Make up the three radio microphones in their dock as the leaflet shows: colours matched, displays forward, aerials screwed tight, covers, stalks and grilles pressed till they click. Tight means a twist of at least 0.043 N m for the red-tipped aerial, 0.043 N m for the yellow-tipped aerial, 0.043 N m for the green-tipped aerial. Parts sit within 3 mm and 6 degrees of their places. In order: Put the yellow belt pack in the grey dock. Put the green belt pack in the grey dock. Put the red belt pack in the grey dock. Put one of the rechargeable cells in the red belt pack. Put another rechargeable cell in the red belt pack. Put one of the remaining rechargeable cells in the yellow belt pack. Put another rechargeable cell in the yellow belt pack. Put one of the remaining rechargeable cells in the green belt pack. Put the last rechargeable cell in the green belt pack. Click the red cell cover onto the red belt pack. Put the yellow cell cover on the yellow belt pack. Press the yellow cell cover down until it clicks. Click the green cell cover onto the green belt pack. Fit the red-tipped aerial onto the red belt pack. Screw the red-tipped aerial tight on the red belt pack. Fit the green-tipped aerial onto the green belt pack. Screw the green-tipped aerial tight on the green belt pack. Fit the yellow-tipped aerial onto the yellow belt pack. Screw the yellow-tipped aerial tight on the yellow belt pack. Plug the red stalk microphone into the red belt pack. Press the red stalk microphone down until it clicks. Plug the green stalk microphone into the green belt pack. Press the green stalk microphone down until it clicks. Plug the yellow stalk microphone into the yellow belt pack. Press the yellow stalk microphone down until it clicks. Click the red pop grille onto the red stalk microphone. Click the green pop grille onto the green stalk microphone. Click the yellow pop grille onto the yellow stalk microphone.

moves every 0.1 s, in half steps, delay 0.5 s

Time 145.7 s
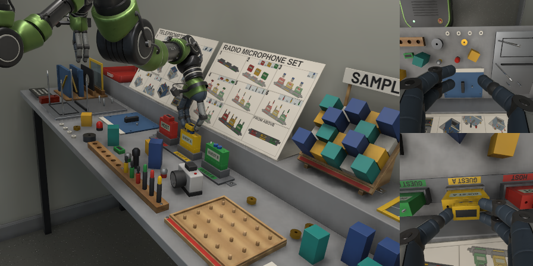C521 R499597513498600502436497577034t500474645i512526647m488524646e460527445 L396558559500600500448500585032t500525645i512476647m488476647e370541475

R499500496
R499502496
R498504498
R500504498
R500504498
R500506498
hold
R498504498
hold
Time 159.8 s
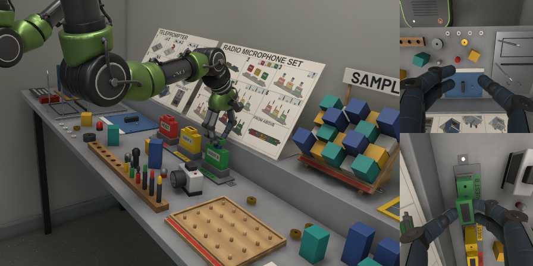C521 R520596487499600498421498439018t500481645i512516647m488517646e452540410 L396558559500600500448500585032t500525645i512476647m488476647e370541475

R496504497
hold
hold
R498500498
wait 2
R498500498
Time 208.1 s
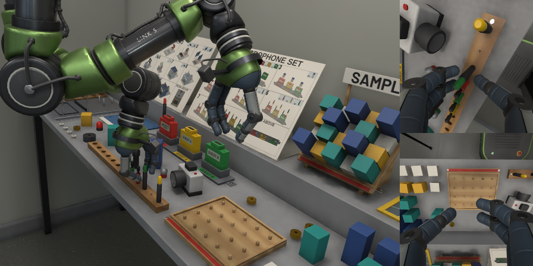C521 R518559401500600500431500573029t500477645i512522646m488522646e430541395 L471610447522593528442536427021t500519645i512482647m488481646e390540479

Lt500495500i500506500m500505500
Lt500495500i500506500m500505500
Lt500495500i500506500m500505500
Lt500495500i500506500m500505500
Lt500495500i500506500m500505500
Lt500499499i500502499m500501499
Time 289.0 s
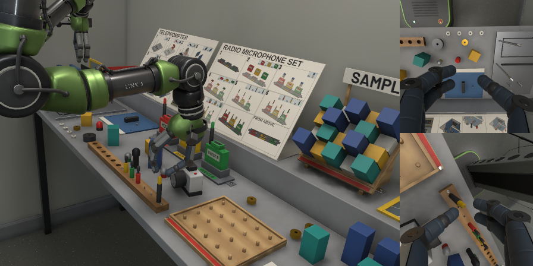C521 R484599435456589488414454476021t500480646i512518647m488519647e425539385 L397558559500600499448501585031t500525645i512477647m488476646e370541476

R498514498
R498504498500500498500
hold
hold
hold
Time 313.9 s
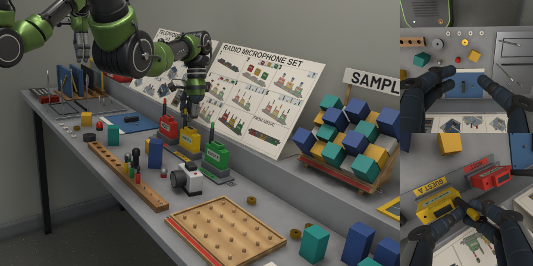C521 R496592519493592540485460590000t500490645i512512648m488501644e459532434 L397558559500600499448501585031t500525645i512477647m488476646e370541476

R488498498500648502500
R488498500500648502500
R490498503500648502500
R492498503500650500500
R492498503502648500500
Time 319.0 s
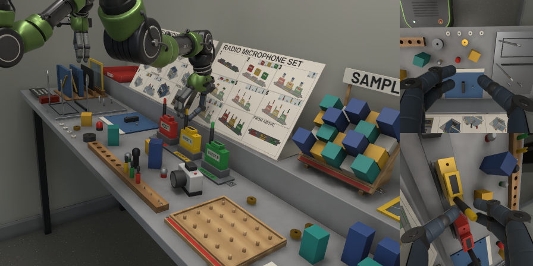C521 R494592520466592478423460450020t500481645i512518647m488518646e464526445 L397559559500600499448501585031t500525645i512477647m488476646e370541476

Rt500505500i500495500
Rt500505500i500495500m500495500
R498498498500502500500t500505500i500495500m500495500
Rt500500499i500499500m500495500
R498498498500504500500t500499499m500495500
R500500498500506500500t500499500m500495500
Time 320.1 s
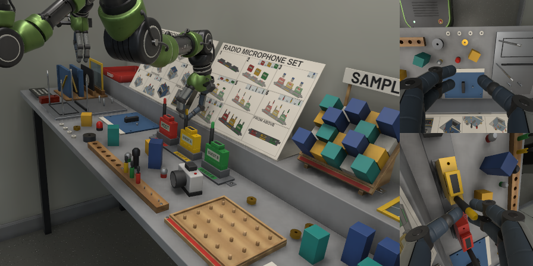C521 R494592521466592479422460451007t500486645i512513647m488507647e464526445 L397559559500600499448501585031t500525645i512477647m488476646e370541476

R506498489500624498500i500482492
R506498489500640498500i500481492m500495498
R506498489500646500500t500516492i500480491m500494497
R504498486500648500500
R502498488500648500500m500494497
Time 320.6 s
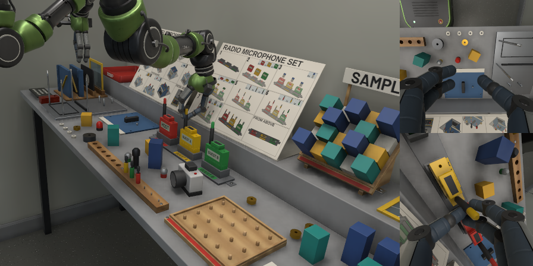C521 R495592521461592492410460482000t500491643i512512647m488499642e464527444 L397559559500600499448501585031t500525645i512477647m488476646e370541476

R500498486500648500500
R498498488500648500500
R494498487500648500500
R491498489500648502500
R491498491500648502500
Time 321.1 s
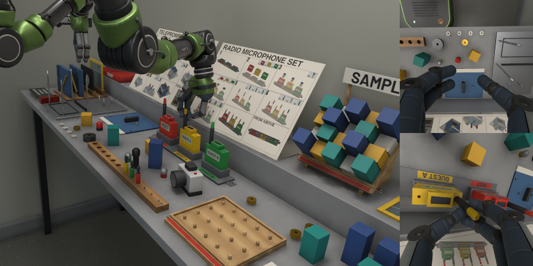C521 R496592520473592530438460567000t500491643i512512647m488498642e461531437 L397558559500600499448501585031t500525645i512477647m488476646e370541476

R491498493500648502500
R491498495500648502500
R488498496500648502500
R488498498500650502500
R488498500500650500500
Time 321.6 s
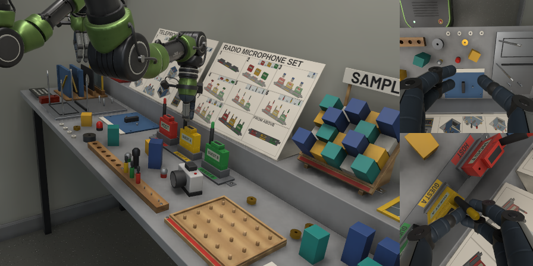C521 R496592518513591539528459587000t500491644i512512647m488498642e458533433 L397558559500600499448501585031t500525645i512477647m488476646e370541476

R490498503500650500500
R491498505502646500500
R493498505502636500500
R493498505502622500500
R495498505502602500500i500479490
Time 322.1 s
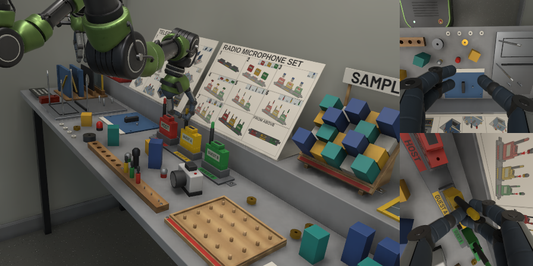C521 R494592518540591508590460519000t500491644i512512647m488498642e457532436 L397559559500600499448501585031t500525645i512477647m488476646e370541476

R497498504502584500500
R500498502502566498500
R500498500502548498500
R500498500502530498500
hold
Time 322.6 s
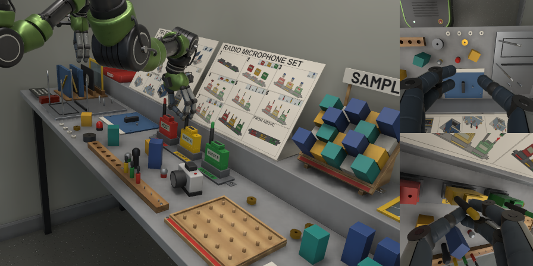C521 R493592518530591472568459439000t500491643i512512647m488498642e458529442 L397559559500600499448501585031t500525645i512477647m488476646e370541476

hold
hold
hold
Rt500511495i500484493m500496498
Rt500504498i500495498m500498499
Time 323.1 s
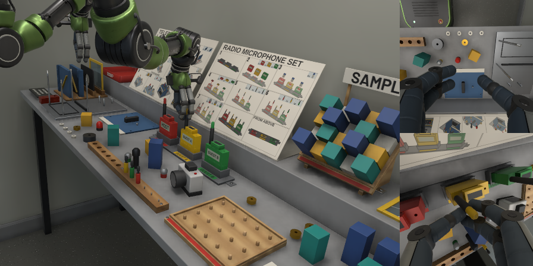C521 R493592519519592465544460420000t500491643i512511646m488498642e459528444 L397559559500600499448501585031t500525645i512477647m488476646e370541476

Rt500499500i500501500m500501500
Rt500498500i500502500m500502500
Rt500497500i500504500m500503500
Rt500496500i500504500m500504500
Rt500489501i500509500m500518503
Rm500519504
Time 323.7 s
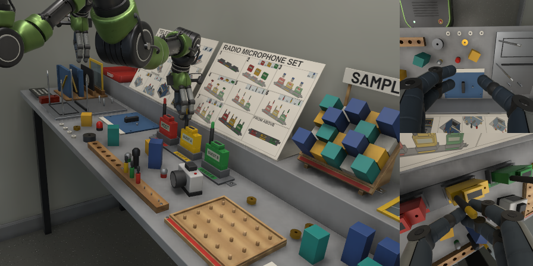C521 R493592519519592465544460419000t500490644i512512647m488499642e459528443 L397559559500600499448501585031t500525645i512477647m488476646e370541476

Rt500492501m500516503
Rm500509502
R499494496
R499480496
R499460494
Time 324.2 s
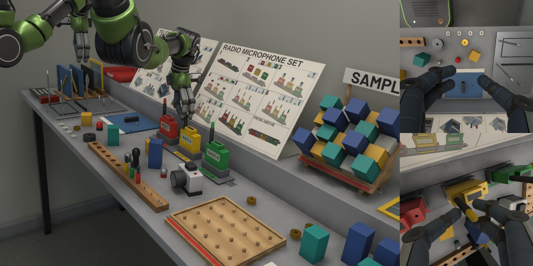C521 R493592519519592465544460419019t500480645i512520647m488513645e459528444 L397559559500600499448501585031t500525645i512477647m488476646e370541476

R494432485502504502500m500501500
R488416468504508503500
R473434436509516505500
R461470404513522506500
R452504380515528506500
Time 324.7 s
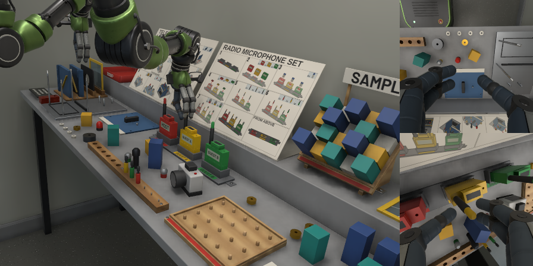C521 R493590519519592465544460419028t500477645i512522647m488521647e459528443 L397559559500600499448501585031t500525645i512477647m488476646e370541476

R447524371515530506500
R446534369517532506500
R445538371517532506500
R447540371518532504500
R447538373518530503500
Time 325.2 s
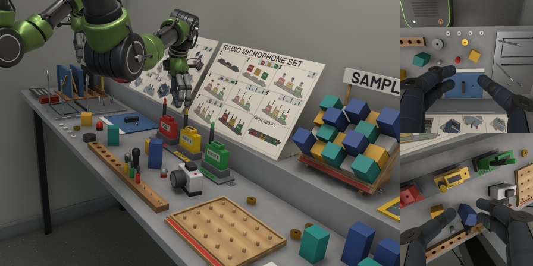C521 R487580506513595470536468412029t500477645i512522647m488522647e454536428 L397559559500600499448501585031t500525645i512477647m488476646e370541476

R445540373518530503500
R445542373518530501500
R450554384518528501500
R457564401516524500500
R471566433510516499500
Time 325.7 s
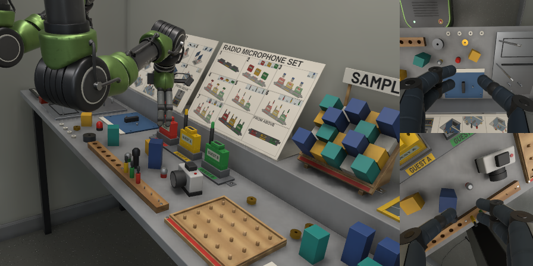C521 R476588480503598481516481403029t500477645i512522647m488522647e441541396 L397558559500600499448501585031t500525645i512477647m488476646e370541476

R483560461
R494540483502504500500
hold
R498508498
hold
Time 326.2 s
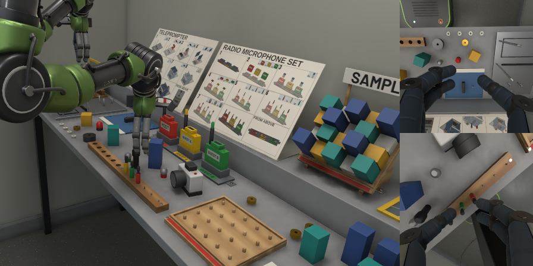C521 R467599458500600492498492400029t500477645i512522647m488522647e427536369 L397558558500600499448501585031t500525645i512477647m488476646e370541476

hold
hold
hold
hold
R500500502
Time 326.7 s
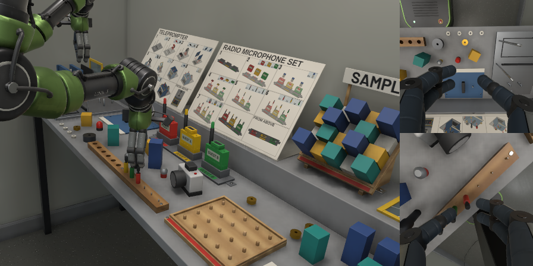C521 R466604456500600493496493400029t500477645i512522647m488522647e426535367 L397558559500600499448501585031t500525645i512477647m488476646e370541476

hold
hold
hold
R500510500t500503501i500496500m500496500
R498522500t500504501
R498540498t500501500i500499500m500499500
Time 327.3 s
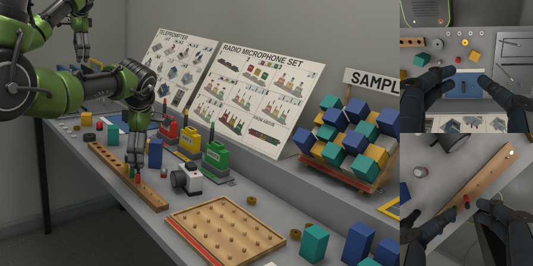C521 R466604457500600493496493400029t500477645i512522647m488522647e426535367 L397558558500600499448501585031t500525645i512477647m488476646e370541476

R498552498t500506498i500495499m500495499
R500550498t500501500i500499500m500499500
R500542498i500499500
R500526498
hold
R498504500
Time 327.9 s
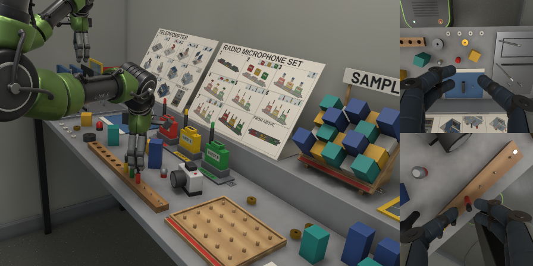C521 R466608457500600493496493400023t500479646i512520647m488519647e426535368 L397558558500600499448501585031t500525645i512477647m488476646e370541476

hold
hold
hold
Rt500506500i500495500m500495500
hold
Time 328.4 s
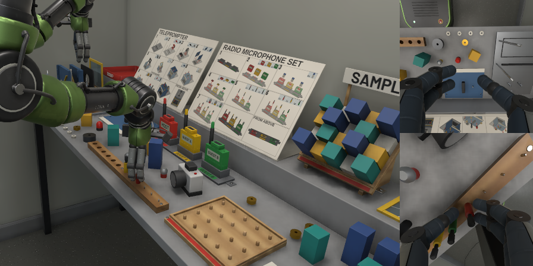C521 R466615457500600493496493400020t500481646i512518646m488518646e427536369 L397558558500600499448501585031t500525645i512477647m488476646e370541476

Rt500506500i500495500m500495500
Rt500506500i500495500m500495500
Rt500506500i500495500m500495500
Rt500506500i500495500m500495500
Rt500501500i500498500m500495500
Rt500503498i500498499m500498499
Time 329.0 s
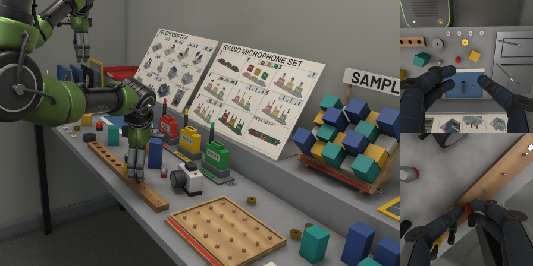C521 R466615457500600493496493400011t500486646i512513647m488514647e427536369 L397558558500600499448501585031t500525645i512477647m488476646e370541476

Rt500506497i500496498m500496498
Rm500497498
Ri500496498m500496498
Rt500506498
hold
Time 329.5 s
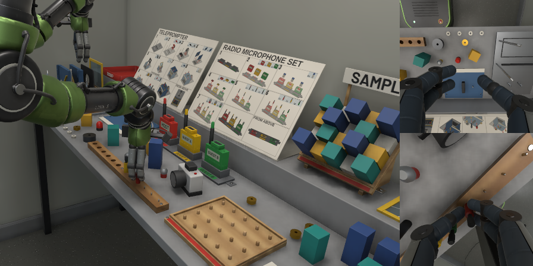C521 R466615457500600493496493400003t500490646i512510647m488509647e427536369 L397558558500600499448501585031t500525645i512477647m488476646e370541476

hold
R500482500
R500460500
R499428504
R502404512
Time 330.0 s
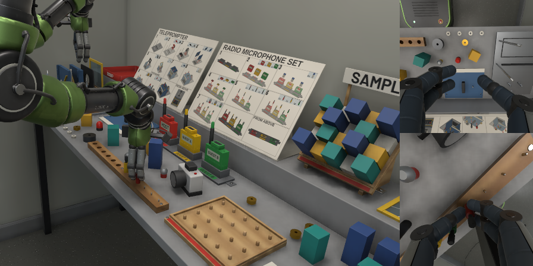C521 R466615457500600493496493400001t500492645i512510646m488509646e427536369 L397558558500600499448501585031t500525645i512477647m488476646e370541476

R507394535
R513398562
R521422592
R526450615
R529474627
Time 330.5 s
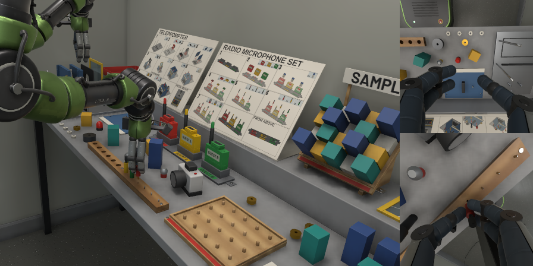C521 R466606458500600493496493400000t500492645i512510646m488509646e427535368 L397558558500600499448501585031t500525645i512477647m488476646e370541476

R530488633500498500500
R530494633
R530496633
R530496633
R530494633
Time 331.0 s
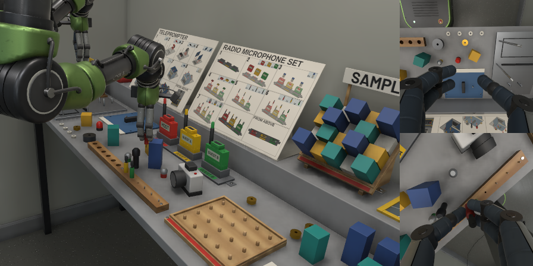C521 R471591476500600493496493400000t500492645i512510646m488509646e436540383 L397558558500600499448500585031t500525645i512477647m488476646e370541476

R530494633
R530496633
R528498629502498498500
R527502621
R521508596
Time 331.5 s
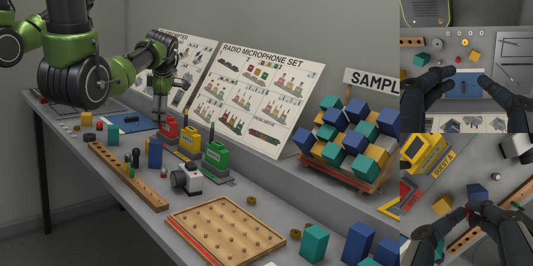C521 R477591504500600493497493400000t500492645i512510646m488509646e446541410 L397558559500600499448500585031t500525645i512477647m488476646e370541476

R515514567
R507512533
R502506512
hold
hold
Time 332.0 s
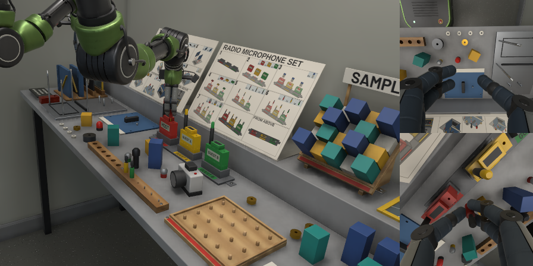C521 R483591530500600492497492400000t500492645i512510646m488509646e454533435 L397559559500600499448501585031t500525645i512477647m488476646e370541476

hold
hold
hold
hold
R501500496
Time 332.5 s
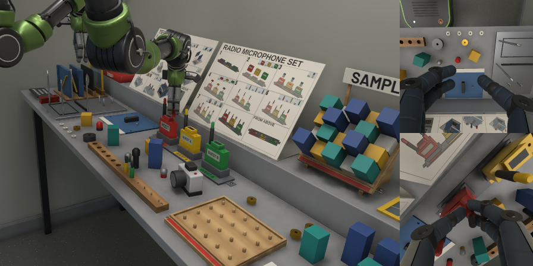C521 R483593535500600493498493400000t500492645i512510646m488509646e456531439 L397558559500600499448501585031t500525645i512477647m488476646e370541476

hold
hold
R499500494498500502500
R499500494496500501500
R501502496
R501504496
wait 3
R498498498
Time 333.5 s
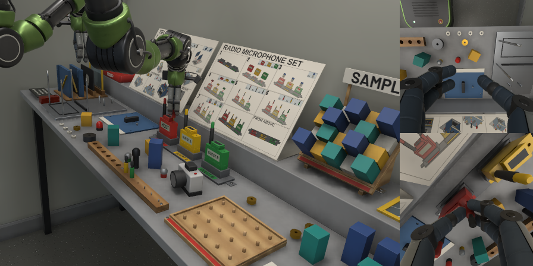C521 R483593535500600492498492400000t500492645i512510646m488509646e456531440 L397559559500600499448501585031t500525645i512477647m488476646e370541476

R498498500
R498500500
hold
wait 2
R501500496
R501502496
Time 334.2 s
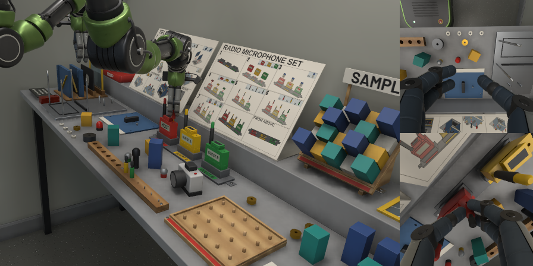C521 R483594535500600491498491400000t500492645i512510646m488509646e456530440 L397559559500600499448501585031t500525645i512477647m488476646e370541476

R500504498
R500504498
R500504498
R498508498
R498510498
hold
R500504498
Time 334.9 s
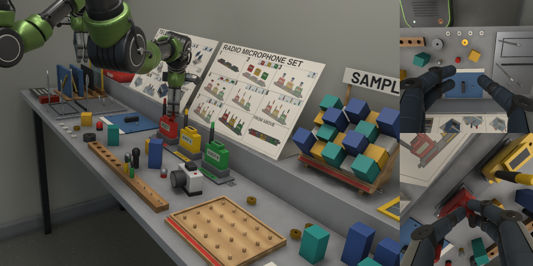C521 R483595535500600491498491400000t500492645i512510646m488509646e456530440 L397559559500600499448501585031t500525645i512477647m488476646e370541476

hold
hold
hold
Rt500503498i500497499m500497499
Rt500497499i500501499m500502499
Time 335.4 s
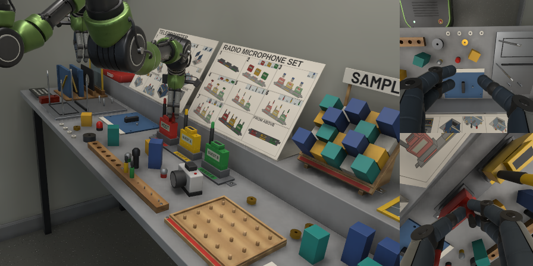C521 R483597535500600491498491400000t500492645i512510646m488509646e456530440 L397559559500600499448501585031t500525645i512477647m488476646e370541476

Rt500491500i500506500m500507500
Rt500489501i500508500m500508500
Rt500489502i500508501m500508501
Rt500491501m500506500
Rt500492501i500501500m500502500
Rt500493501
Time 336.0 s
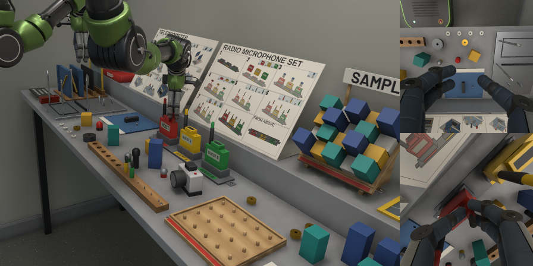C521 R484597535500600491498491400003t500491644i512511646m488510646e456530440 L397559559500600499448501585031t500525645i512477647m488476646e370541476

Rm500499500
hold
hold
Rt500496502
R498492498
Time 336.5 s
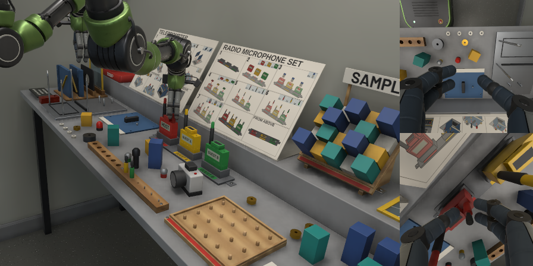C521 R484597535500600492498492400021t500481645i512519647m488519646e456530440 L397558559500600499448501585031t500525645i512477647m488476646e370541476

R498476498t500497502
R499456496
R499438494t500502499
R499442482506500499500t500504499
R497460463512500500500
R496486455514500500500
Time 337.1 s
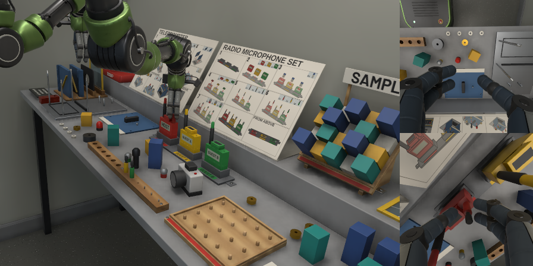C521 R483596535500600491498491400024t500477646i512518647m488518646e456530440 L397559559500600499448501585031t500525645i512477647m488476646e370541476

R499504464512500500500
R499514480
R499518492
R501518496
R501522496
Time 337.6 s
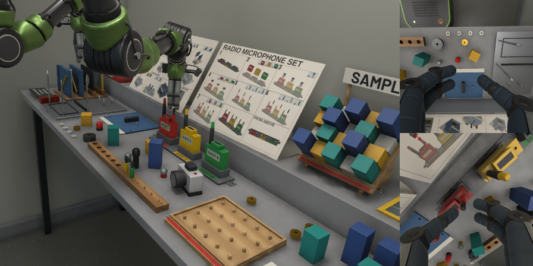C521 R483586531500600497498497400021t500480646i512518647m488518646e454534433 L397559559500600499448501585031t500525645i512477647m488476646e370541476

R499522494
Rt500496501
R499514492t500495502
R499504492t500494503
R499494494t500494503
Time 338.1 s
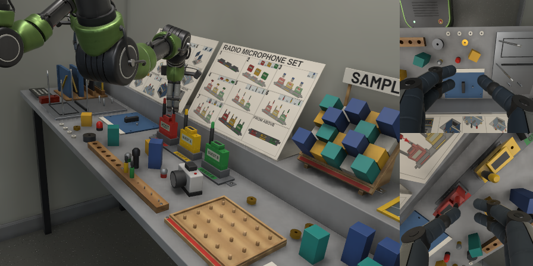C521 R483588529500600501498501400018t500484644i512518647m488518646e454535430 L397558559500600499448501585031t500525645i512477647m488476646e370541476

R499486494t500494503
R499484496
Rt500498501
R498490498t500502499
Rt500503499
